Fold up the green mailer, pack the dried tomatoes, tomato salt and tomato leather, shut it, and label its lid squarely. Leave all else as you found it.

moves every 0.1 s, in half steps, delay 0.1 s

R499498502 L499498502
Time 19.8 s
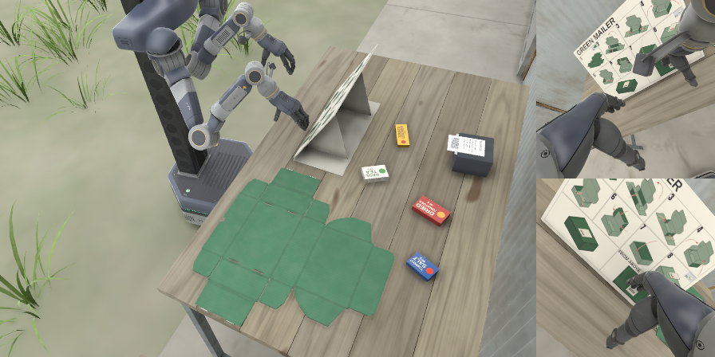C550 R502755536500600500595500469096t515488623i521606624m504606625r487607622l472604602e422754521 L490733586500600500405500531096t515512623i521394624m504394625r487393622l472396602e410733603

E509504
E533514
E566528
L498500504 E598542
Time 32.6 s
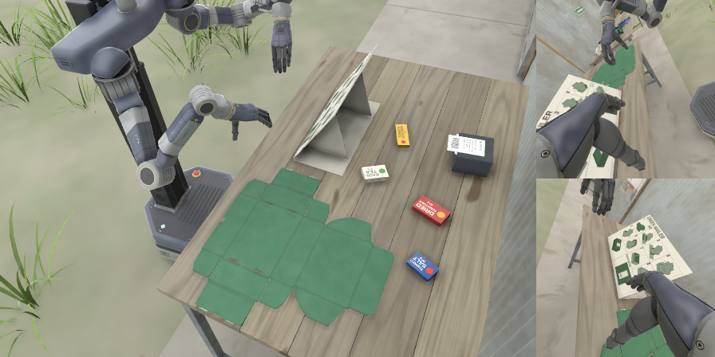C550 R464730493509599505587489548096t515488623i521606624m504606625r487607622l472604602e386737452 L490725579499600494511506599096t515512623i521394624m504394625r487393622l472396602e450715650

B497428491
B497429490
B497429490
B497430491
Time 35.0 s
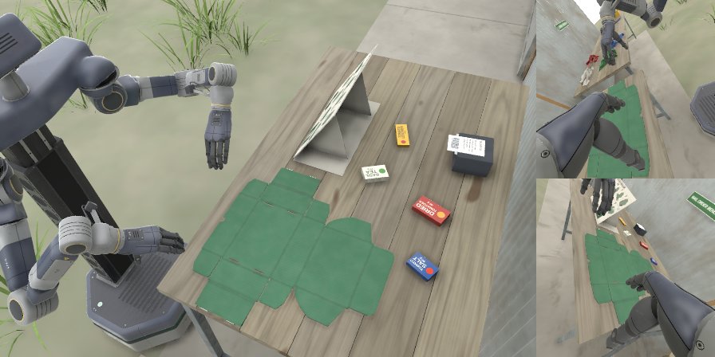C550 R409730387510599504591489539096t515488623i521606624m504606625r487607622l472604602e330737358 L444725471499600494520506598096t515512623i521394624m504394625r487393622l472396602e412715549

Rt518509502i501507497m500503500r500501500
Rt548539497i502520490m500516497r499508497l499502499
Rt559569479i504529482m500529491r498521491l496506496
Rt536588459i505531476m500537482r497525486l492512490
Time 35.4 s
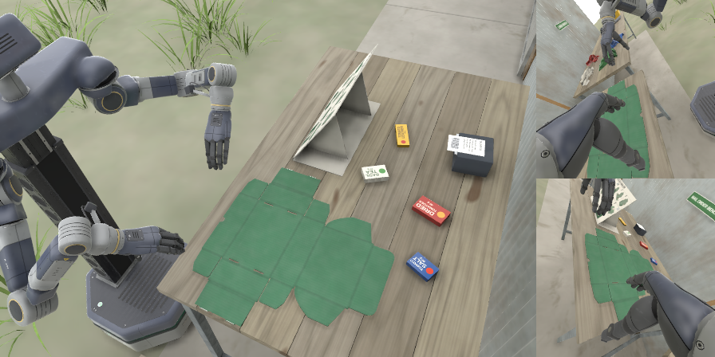C550 R409730387510599504591489539093t550509624i522618619m504617624r487612620l471605602e330737358 L444725471499600494520506598096t515512623i521394624m504394625r487393622l472396602e412715549

Rt498578456i504519482m500529481r496526482l491514488
Rt481548471m501514489l492513487
Rt481522488m501507493r498511490
Rt490508496i500503496
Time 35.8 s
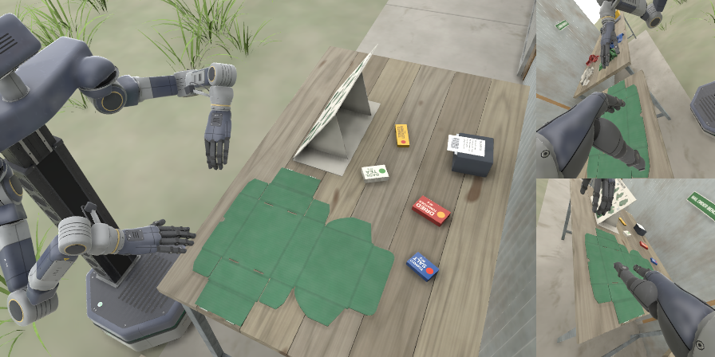C550 R409730387510599504591489539033t564598577i527640601m504651605r483642601l462620589e330737358 L444725471499600494520506598096t515512623i521394624m504394625r487393622l472396602e412715549

Rt494504498l499502497
Lt517491502i501493497m500497500
Lt548461497i502480490m500484497r499492498l499498499
Lt559431479i504471482m500471491r498479491l496494496
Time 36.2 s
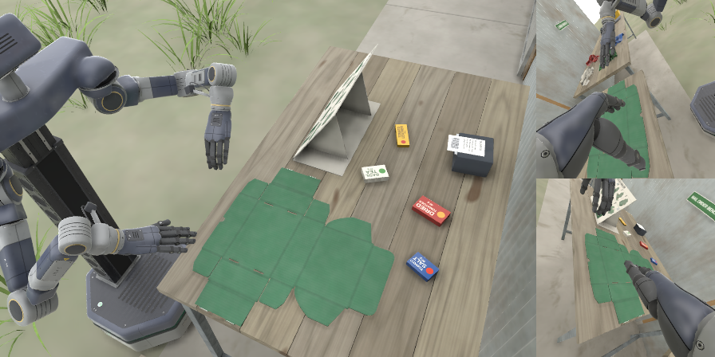C550 R409730387510599504591489539028t556604575i526641601m505653602r482645598l461620588e330737358 L444725471499600494520506598096t536501625i522388621m504388625r487391621l472395602e412715549

Lt537412459i505469476m500463482r496474486l492488490
Lt498422456i504481482m500471481r496474481l491486488
Lt480452472m500486489l492487487
Lm501493493r499490491
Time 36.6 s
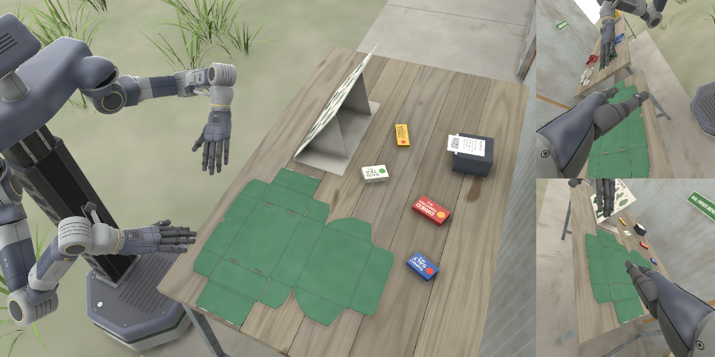C550 R409730387510599504591489539028t556604575i526641601m505653602r482645598l461620589e330737358 L444725471499600494520506598040t572411583i527359601m504351607r483362604l464383593e412715549

Lt490493496i500497496r499495495
R502504499 L503504501500498500500t493496499l499498497
R520528499 L527530504500492500500
R540554500 L553558507497486499500t498499500
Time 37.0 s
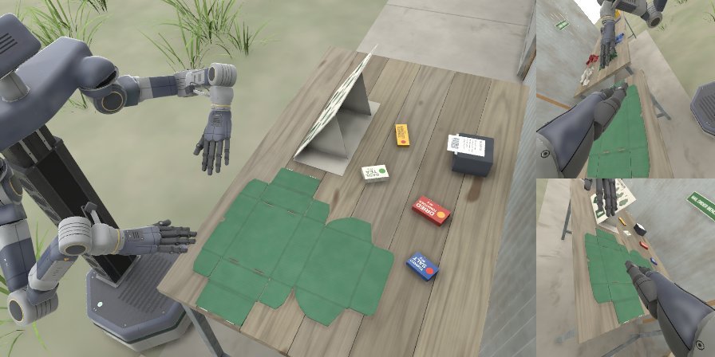C550 R410731387510599504591489539028t556604575i526641601m505653602r482645598l461620589e330738359 L445726471499600494519506598029t557397576i526359601m505347602r482355597l460379588e411716549

R551566499 L564570508497482499500t499499499
R553568498 L566572507498482501500t500499498e495522489
R550568497 L564570508497482499500e498518487
R548566498 L564568508499482498500e499518485
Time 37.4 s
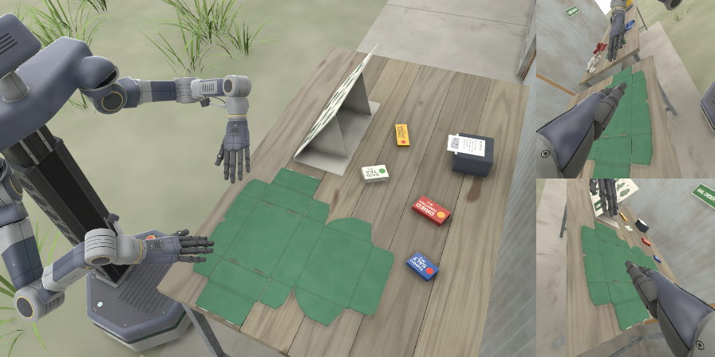C550 R422746387509599504591490539028t556604575i526641601m505653602r482645598l461620589e332741363 L460742473499600492506508600028t555396575i526359601m505347602r482355597l461380588e410722546

R548566498 L564568508499482498500e503518480
R550566497 L564570508499482498500e506516477
R550566497 L564570508497482499500e508514476
R548566498 L564568508496482497500e512512471
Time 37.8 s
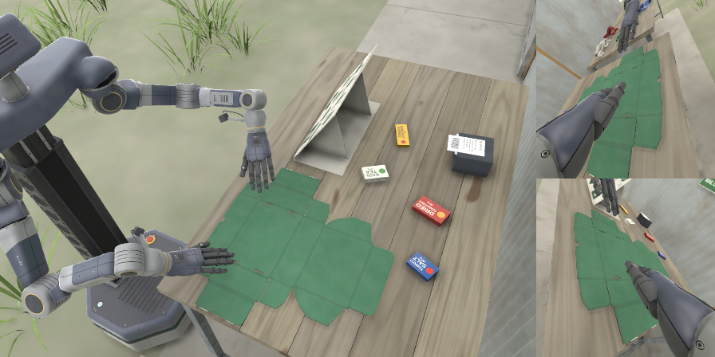C550 R433761386509599504591490539028t556604575i526641601m505653602r482645598l461620589e335742367 L474758474500600491492509599028t555396574i526359601m505347602r482355597l461380588e411726542

R544566498 L564568508498482496500e515508468
R538562499 L559568506499482498500e519504466
R521552498 L538560503499488498500
R506538499 L514550502
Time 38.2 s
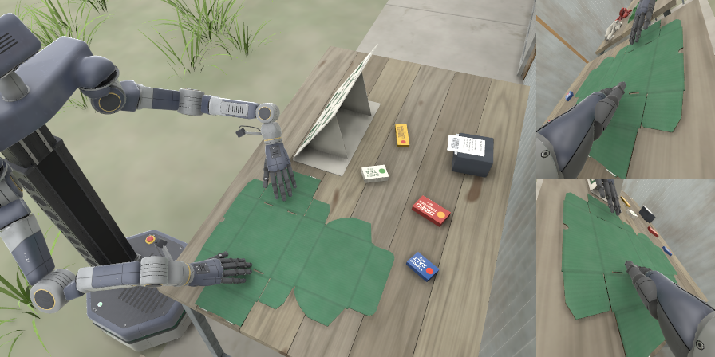C550 R443776386509599504591490539028t556604575i526641601m505653602r482645598l461620589e339743369 L488774476501599490479510597028t555396574i526359601m505347602r482355597l461380588e414727535

R497528499 L502536499
R488522499m499500500 L492526497
R465520498m500499501 L466520495m499501501
R438514493i501501498r500501499 L439514491i501499498
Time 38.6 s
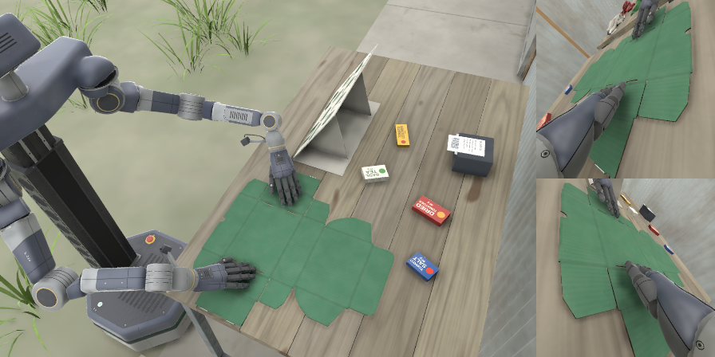C550 R441780386512599505591487539032t556604575i525644596m504657597r482646596l461620589e336745371 L487780476503599487477513596031t555396574i524356597m503344598r482354597l461380588e411731534

R421510491i501497503r500500499 L423510490i503500499m502504504r501501501e448532531
R419510492499500507500i502499500m501495506 L417508491i504503503m502505506e449528528
R419508492i502497503r500498502 L417508491i505501499m503504505
R419510492i502499499m501494507r500498502e447522527 L419508490i505501499r501502502
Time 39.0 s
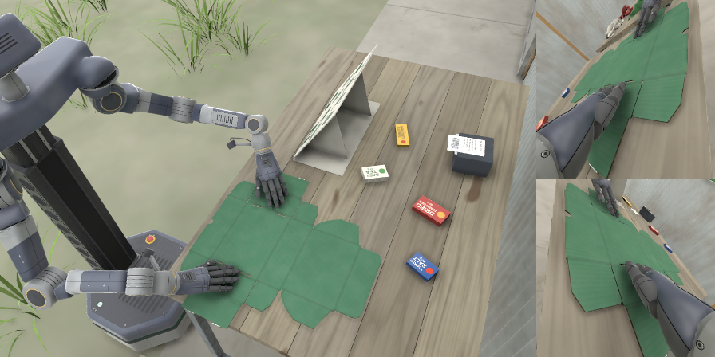C550 R427781384513599505591486538032t556604575i526644596m504657598r482646596l461620589e322753377 L474781474504599487477514596031t555396574i524356597m502344598r482354596l461380588e398739540

R421510491i502496502m501493507r500499500e449520533 L419508490i505500498m504505506
R419512492i502499498m501493508r501498501e455520543 L419508490i504504502r501502502
R419512492r501499500 L419508490i503500498m504506507
R419510492i501500498m501494507r501498501 L419508492m504506508
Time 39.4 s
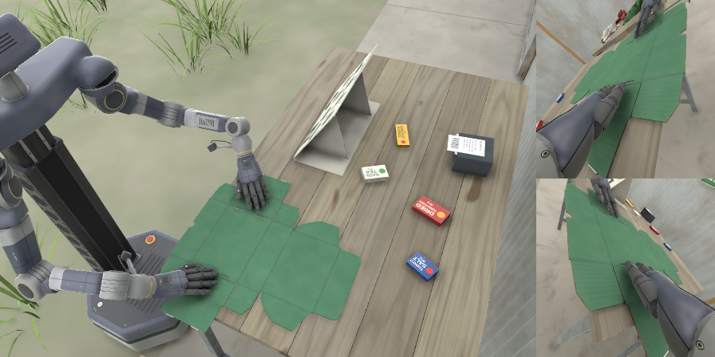C550 R411781382514599505591486538031t556604575i528643595m504656598r482645597l461620589e310758389 L458781472504599487476514596031t555396574i528356596m503344598r482355597l461380588e385746542

R419510492m501493508r501499499 L419508492i502499496m504507508r501502503
R422510493i500499502m501492509r501499500 L421508491i501497495m504508509e446518496
R427508492i499501502m501492509r501500498 L426506491i499502502m504510510e451512496
R434508493i499500502m501492510r500499499 L434506493i497503505r502503504e456510493
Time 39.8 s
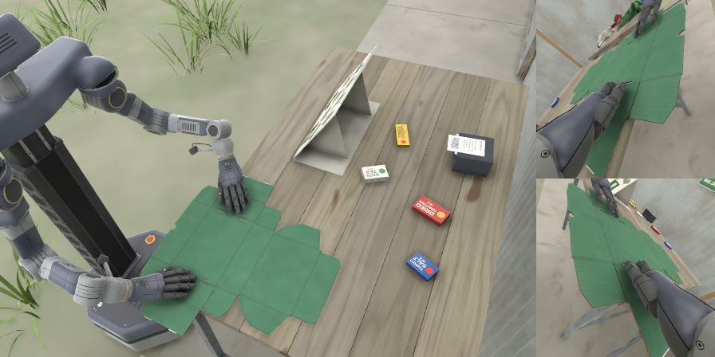C550 R396781380514599505591486538032t556604575i528644594m504657597r483646595l461620588e307761407 L442781470505599487477514596032t555396574i530354591m503343598r482354596l460379588e370751540

R443508493m501491510r500499500 L441508494i497503506m504509510r502503503e461510493
R450508494i499498502m501490511r500498501 L448508495m505508509r502502502
R467506497i499499502m502489513r500498502 L465508498i499502503m505509510r502503503
R483506497i499498503r500498503 Li499501502m505509510
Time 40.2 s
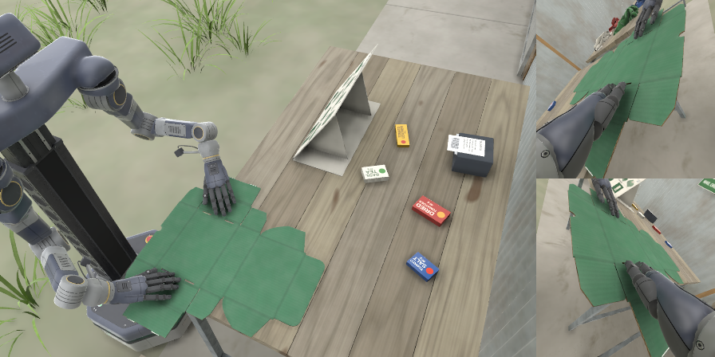C550 R385781379513599505591486538032t556604575i527645594m503657597r482645594l460620588e310761417 L432781469505599486477514596030t555396574i527356596m503345599r482355597l460379588e362753538

R492508497m503488513 Lm505510511
Ri499497504m503486515r500499503 Li499500501m506510511
R494502496i499496505m503485515 L489504501m506511512
R496474493m503485515r500498503 L485476501i500499499r502502502
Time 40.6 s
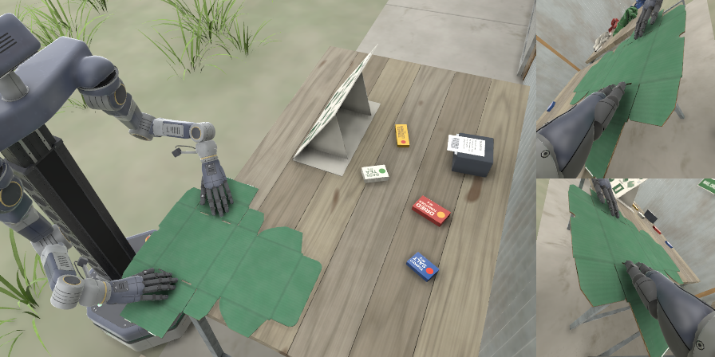C550 R385781379513599505591486538032t556604575i526645595m503656598r482645596l460621588e310761417 L431780469504599486477514596031t555396574i527356596m503345600r482355598l460379588e362753538

R503446483498498505500i500497503m503485515r500499501 L478450500508506503500m505511512
R522458460500496500500i501500499m501489510 L457456499508510503500m502509508r499499499
R541486439504496495500i501502498m499504496r500501500 L436478497507514501500i500499499m497497497r498498498e494474541
R548502426504496491500i500502498m498509492 L428494496504516500500m496494494e504438588
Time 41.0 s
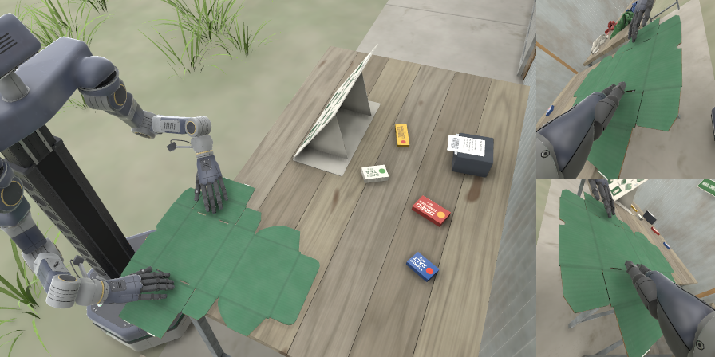C550 R390773371513599506590486540023t556604575i527642598m506642613r482645597l460621588e306759395 L423773469502600491483510598025t555396574i527355596m508356612r483356598l460379588e363750543

R550506425503496489500i500501499m498510491 L428500499503516501500m496492492e518418601
R552508426505496488500m499507493 L428500499503516501500m498494494e517424581
R552508426505496488500 L431502497501514502500e513438556
R552508426503496489500 L445512497501512502500e510454537
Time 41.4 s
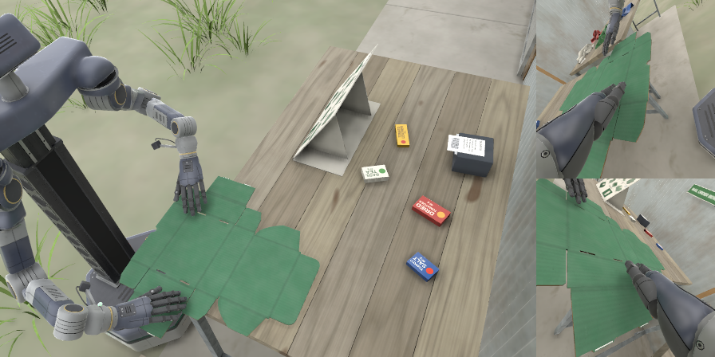C550 R400775357519598510588478542029t556604575i527643597m504652603r482645598l460621588e309752375 L409773468501600493494508600030t555396574i527355595m504347603r482356598l460379588e366734561

R552508426503496489500 L463524498501508502500m500499498e509470522
R554510430503496489500 L484530499m500498498e514476515
R559514436502498490500 L496532500m500499499e521478514
R565522447501498493500 L498532501m500501501e526478511
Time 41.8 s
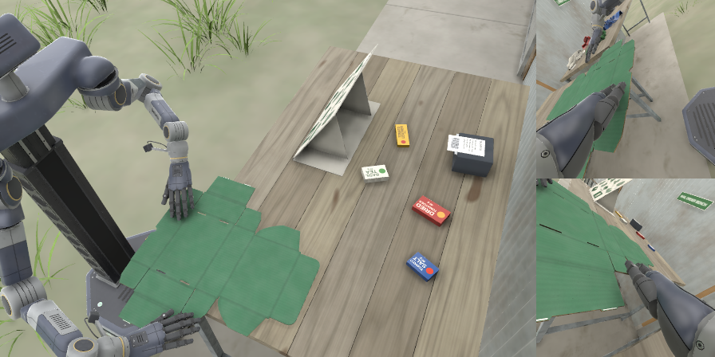C550 R415777339526595514584470545030t556604575i527643597m504653602r482645598l460621588e320743362 L402779468500600493498507600031t555396574i527355595m504344599r482355598l460379588e369727565

R567526464 L499530503e525480510
R562518502 L499520503e518488504
R557508541 Lm500501501
R552504559
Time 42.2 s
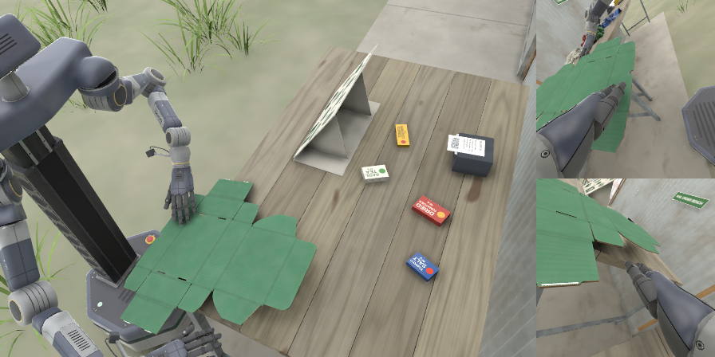C550 R428781337527595515584469545030t556604575i527643597m504653602r482645598l460621588e332738359 L403783467500600493498507600030t555396574i527355595m504346602r482355597l460379588e372724567

R551502560 Lm500501501
R550504558 Lr501501501
R548504554 L500498500
R529502535 L502474499e529474508
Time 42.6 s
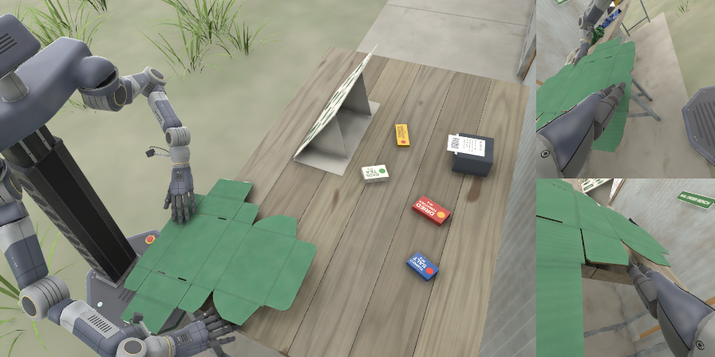C550 R441782351527595515584469545030t556604575i527643597m504653602r483645598l460621588e338739363 L403783468500600492498508600030t555396574i527355595m505346601r482355597l460379587e372724567

R508498512 L504448495e554452513
L520444478e565472496
L535458459500498500500
L551478442
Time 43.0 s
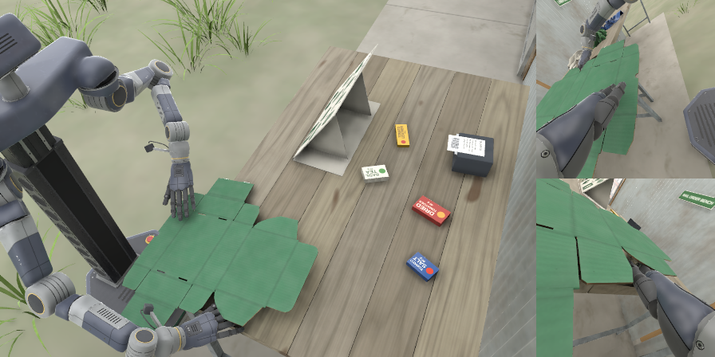C550 R442782353527595514584469545030t556604575i527643597m504653602r483645598l460621588e339739364 L406773464500600493498507600030t555396574i527355595m504347602r483355598l460379587e385719566

L561492431500496500500
L564500427
Ri500501499 L560504433499498498500
L541518457499498498500
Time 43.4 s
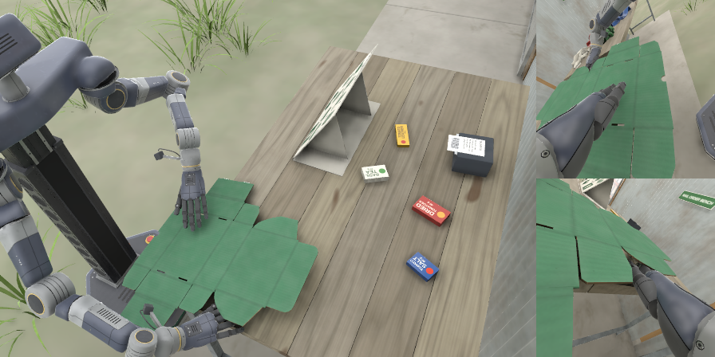C550 R442783353527595514584469545030t556604575i527643597m504653602r483645598l460621588e339739364 L420772449499600493496507600030t555396574i527355595m504347602r483355598l460379587e402725552

L517534480
L504540495
R497494504500498500500 L500538500e495510496
R501480515501486497500 L499528503
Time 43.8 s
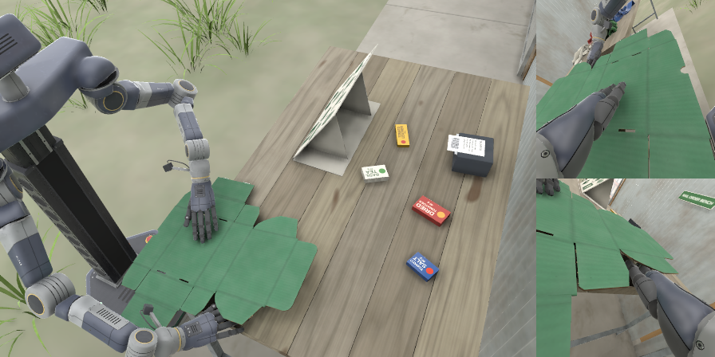C550 R442782353527595515584469545030t556604575i526644597m504653602r483645598l460621588e339739364 L424778445500600492495508600031t555396574i527355595m505345599r483355597l460379587e402728549

R506466529504474495500i501500500 L499516503504500500500r500501501
R505460531504468495500 L496512502r499502502
R499458525504466494500 Lr499502503
R490458521505464493500t504500498 Lr499502503
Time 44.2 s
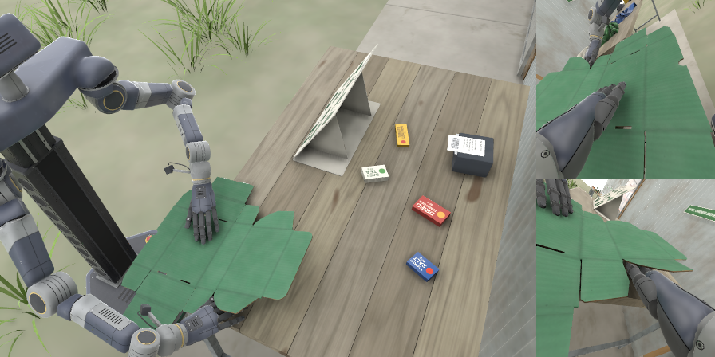C550 R443776358526594522573466559029t552604576i527644597m504653602r483645598l460621588e345733362 L424779445502599489495512599032t555396574i527355595m505342596r482353594l460379587e400729550

R482462518506468495500t506499497e521468485 Lm499505507
R486474512504480495500t507499497 Lm499506508r499504506
Rt507499497l500502497 Lm499507509r499505506
Rt505500497 Lm499510511r499506508
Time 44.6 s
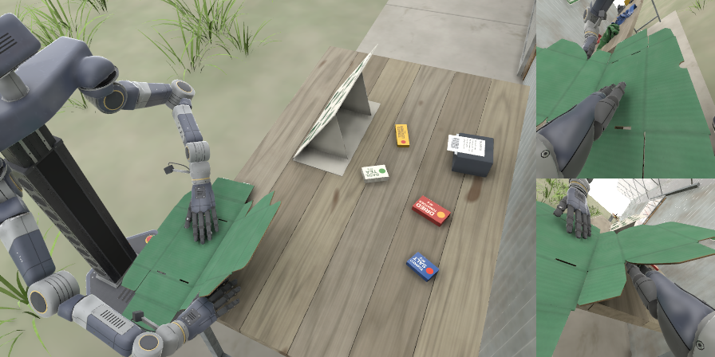C550 R440770361525592530560461570030t554604575i527644597m504654602r483645598l460621588e347729360 L424779444502599488495512599033t555396574i527355595m505342596r483352594l460378587e400729550

Rt505500497 Lm499510511r499507507l500499499
Lm499510511r499506507l500500499
R489492505502492499500
R478482514505478497500t504500498 Lm498510511r499505506l500499498
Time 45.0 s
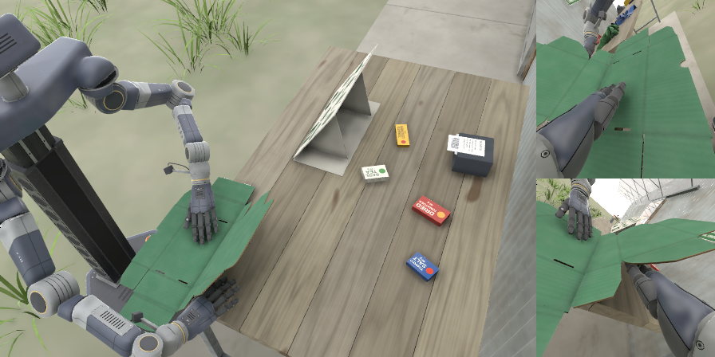C550 R440770361525592530559461571030t556604574i527644597m504654602r483645598l461621588e347729360 L424779444502599488495512599032t555396574i527355595m505344599r483354596l460378587e401729550

R468476521504472495500 Lr499504505
R458474524503474496500t505499498 Lm497511511r498504504l500499499
R448478526502478499500t504500498 Lm497511511r498504504
R443482529499482503500 L502510508m496511511r498503502
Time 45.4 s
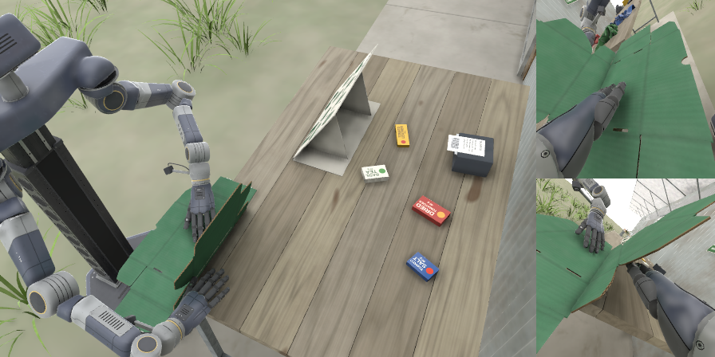C550 R432765365521591536544458579029t556604574i527644597m504654602r483645598l461621588e345730359 L424780444501599489496511599031t555396574i527355595m507346600r483356598l460377585e401729549

R437492530496488505500 Lm495511511r498503503
R432498530491494505500 Lm495511512
R438502527489498505500t505498500e442534505 Lm494511512
R449506524489500505500 Lr500503502
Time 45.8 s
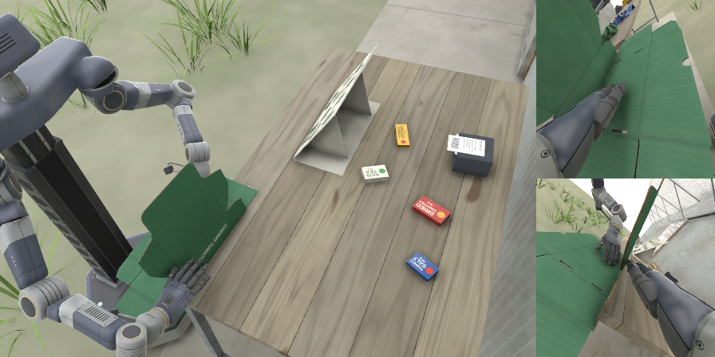C550 R418764372515593533540464584029t555605572i527644597m504654602r483645598l461621588e333738360 L423779444501599489496511599031t555396574i527355595m506345601r481356599l460377585e401729549

R467508515493500504500t505498501 Lr500502502
R488506506t504498501 Lm494511511
R512498489504504498500t503498502
R540492468510514493500t503498502 Lr501501501
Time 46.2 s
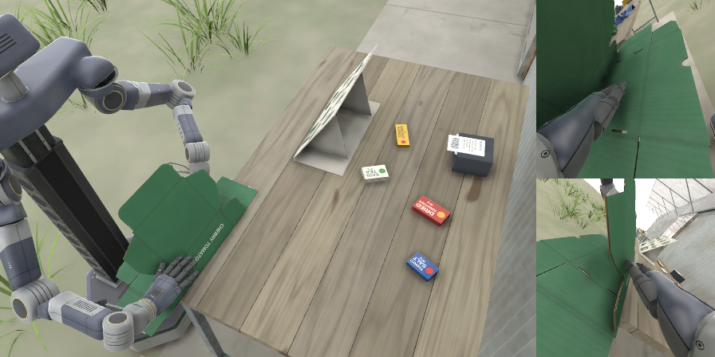C550 R413765374514595529541468585030t558604573i527644597m504654602r483645598l461621588e330740361 L423779444501599489496511599031t555396574i527355595m506345601r481356599l460377585e401729549

R547494447513524491500t500499502 Lm494512511
R533502432512530492500t502499501
R499506424506530495500 Lm493513512r501501501
R458506422503528496500t502499500
